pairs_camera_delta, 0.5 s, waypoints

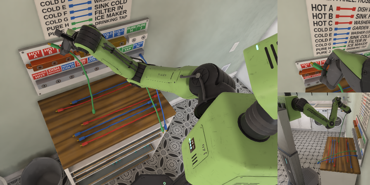R -299 -165 821, -65 46 60, -4 -81 58, 0, tips 18 37 106, 19 53 109, 7 45 62, -11 43 56. Base. Camera 1904, 13 -59 -80

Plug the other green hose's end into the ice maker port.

position x=+1 y=+0 z=+1 rotation rx=+0.0 ry=+0.0 rz=-0.1 thumb thumb_x=+2 thumb_y=+13 thumb_z=-7 index index_x=+3 index_y=-13 index_z=-8 middle middle_x=+0 middle_y=+0 middle_z=+0 ring ring_x=+0 ring_y=+0 ring_z=+0 | base forward=+0 left=+0 turn_left=+0.0
